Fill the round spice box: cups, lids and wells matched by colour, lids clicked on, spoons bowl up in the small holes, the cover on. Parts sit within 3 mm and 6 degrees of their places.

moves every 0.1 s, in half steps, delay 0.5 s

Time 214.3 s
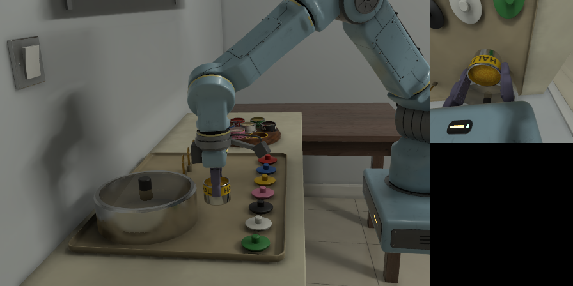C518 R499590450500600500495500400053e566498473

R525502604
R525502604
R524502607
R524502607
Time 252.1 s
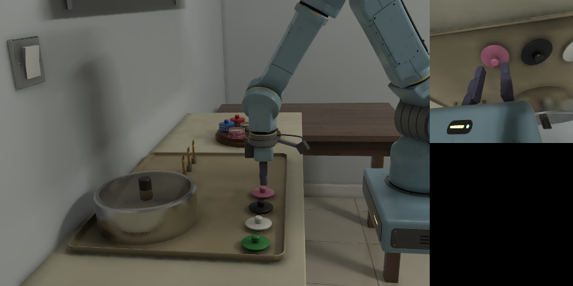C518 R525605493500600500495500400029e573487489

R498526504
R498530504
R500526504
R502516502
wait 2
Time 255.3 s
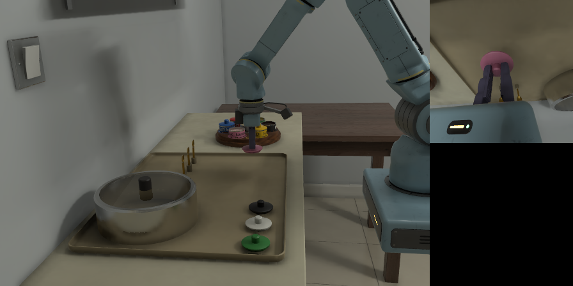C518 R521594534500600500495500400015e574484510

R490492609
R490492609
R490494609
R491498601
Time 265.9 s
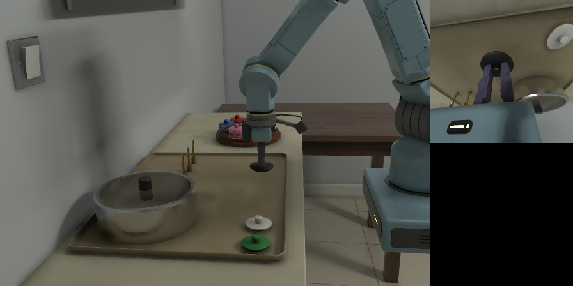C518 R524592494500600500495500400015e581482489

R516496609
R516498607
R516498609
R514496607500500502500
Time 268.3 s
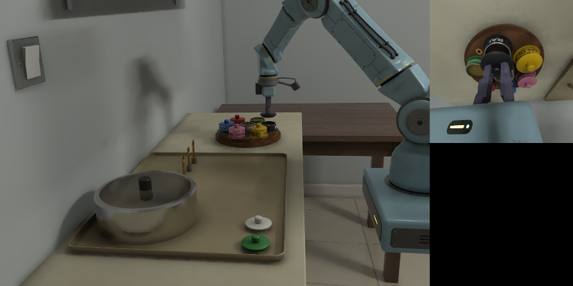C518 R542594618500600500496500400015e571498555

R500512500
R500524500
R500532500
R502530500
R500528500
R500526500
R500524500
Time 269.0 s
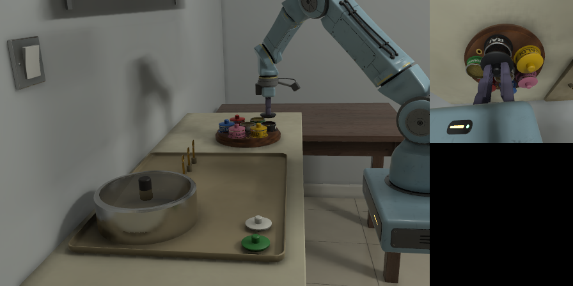C518 R542594618500600500496500400015e571499555

R500532500
R500532500498500500500
Re488516505
hold
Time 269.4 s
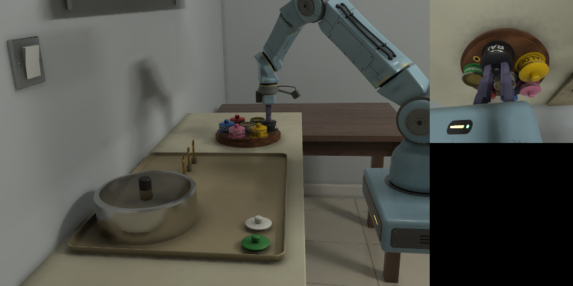C518 R542601618500600500496500400015e569501557

hold
R500532500
hold
R500530500
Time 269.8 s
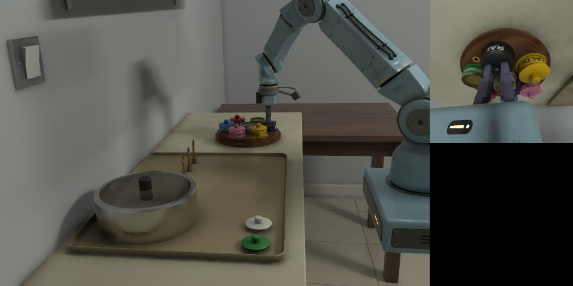C518 R542601618499600501496501400015e569501557

R500518500
R500506500
R500496500
R500488500
R500488500
R500494500
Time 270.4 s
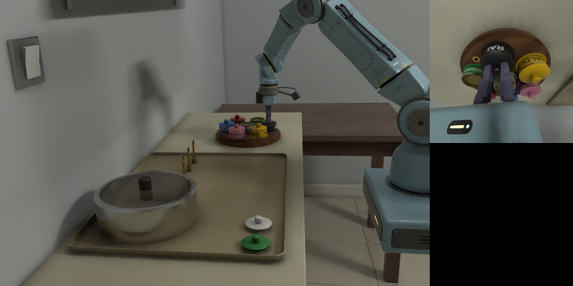C518 R542601618499600501495501400015e568502557

R500498500
hold
hold
hold
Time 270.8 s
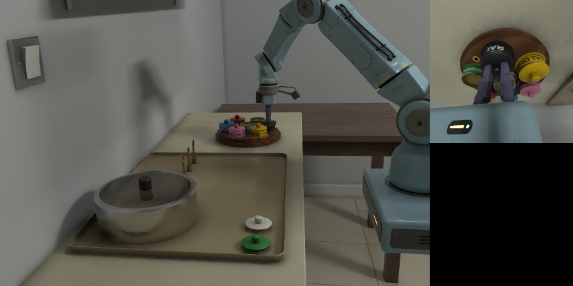C518 R542600618500600500495500400015e569501556

R500508500
R500516500
R500514500
hold
hold
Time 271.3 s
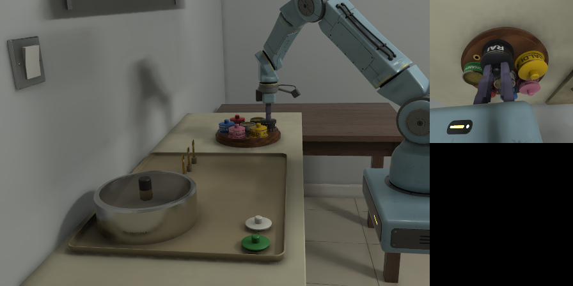C518 R542599618500600500496500400015e569501556

R500504500500500500514
hold
hold
hold
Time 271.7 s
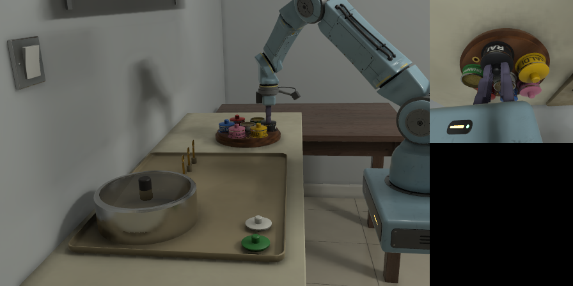C518 R542601618500600500496500400015e569502557

R500504502
hold
R500498500
R500486498
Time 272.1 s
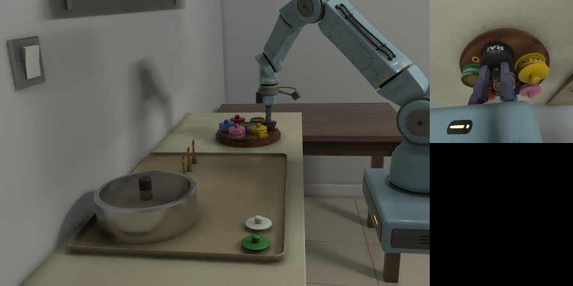C518 R542601617500600500496500400026e569502557

R499470484
R495454462
R491462434
R486480411
R485498395
R484506391
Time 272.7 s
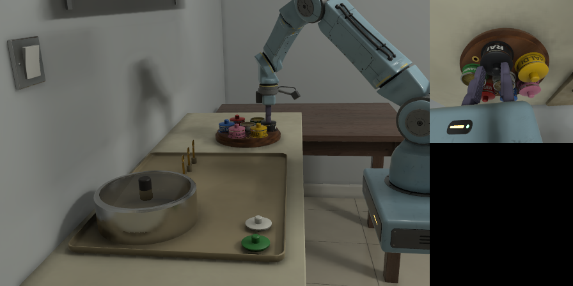C518 R542600617500600500496500400029e569501556

R484510393
R484510391e499480436
R484510391
R484510391498500498500
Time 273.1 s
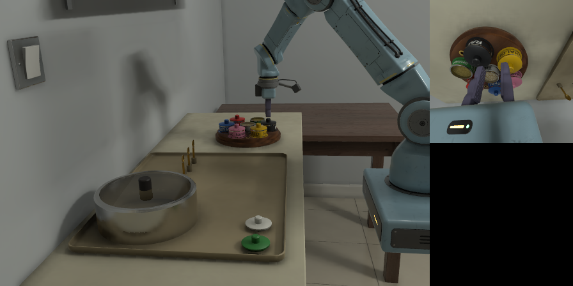C518 R540593604499600500495500400029e572493546

R484510393
R484510391
R484508393500500500500
R486510393
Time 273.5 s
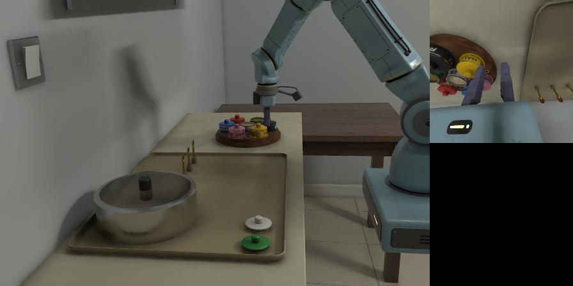C518 R537594581499600500495500400029e573487532

R484510393
R484510391
R484508391e500502440
R484508393e500504438
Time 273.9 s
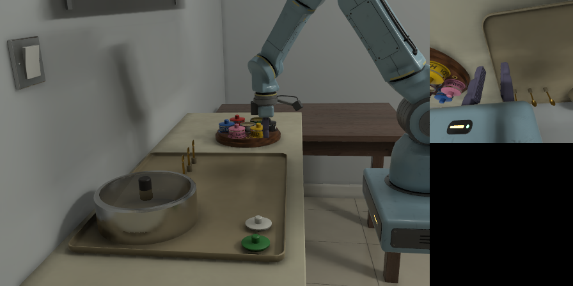C518 R533596557500600500495500400029e574484520

R484510393
R484510393
R484510391
R484510391
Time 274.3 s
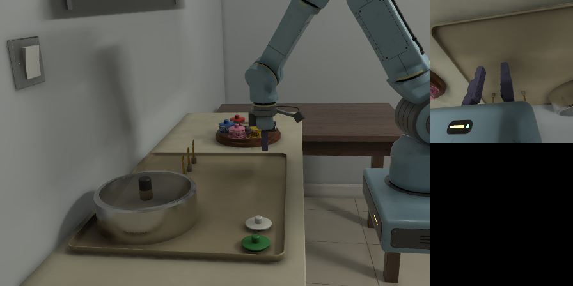C518 R530598533500600500495500400029e575483508

R484508393
R486508393
R484510393500500498500
R484510393e501526436
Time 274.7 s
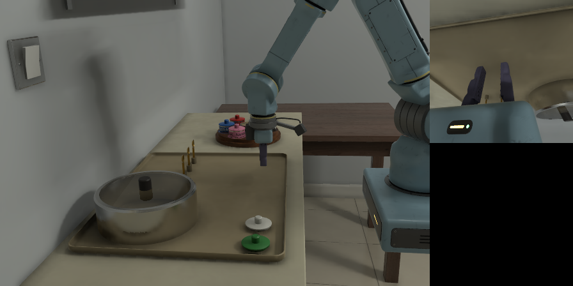C518 R527600510500600500495500400029e575484495

R485510397e504526440
R487508403e502524446
R488506423498500500500e501520458
R492504444
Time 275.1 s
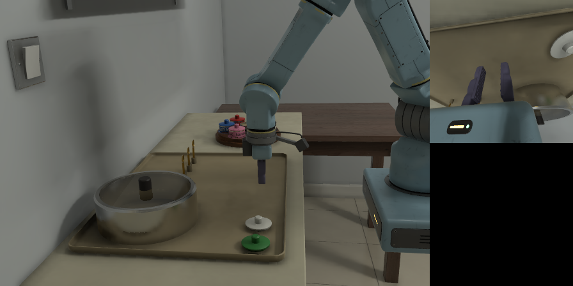C518 R523602486499600500495500400029e576487482

R494502466
R497502484
R500500494
hold
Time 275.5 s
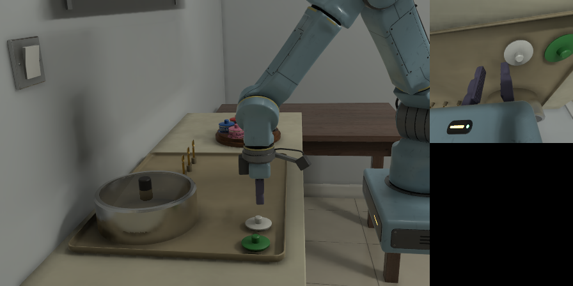C518 R520604464500600501495501400029e576493469

R500500500
hold
hold
R500512500
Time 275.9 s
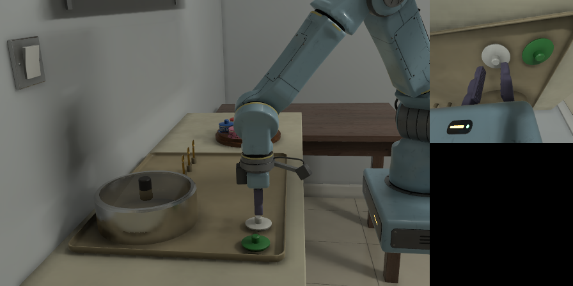C518 R519605455500600500495500400029e576495465

R500524500
R500530502
R500526504
R500516504
hold
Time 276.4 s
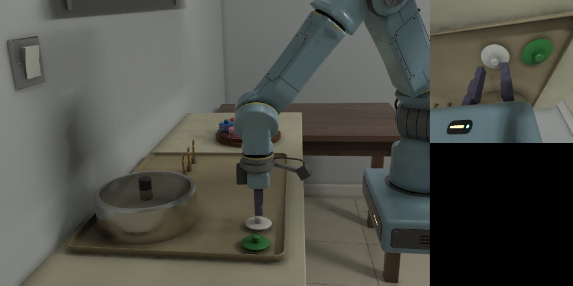C518 R519605455500600500495500400029e576495465

hold
hold
R500500500500500500471
hold
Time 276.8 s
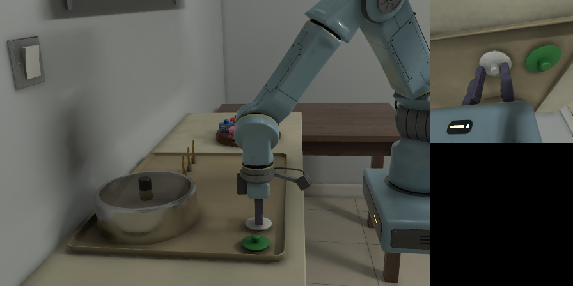C518 R519611456500600500495500400029e573498464

hold
hold
hold
hold
R500492500
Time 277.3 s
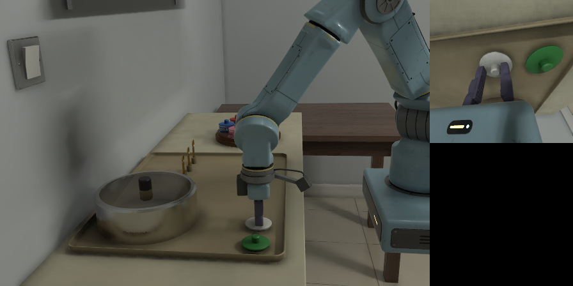C518 R519611456500600500495500400023e573498464

R498480500
R499462510
R500442530
R504438560
R504452586
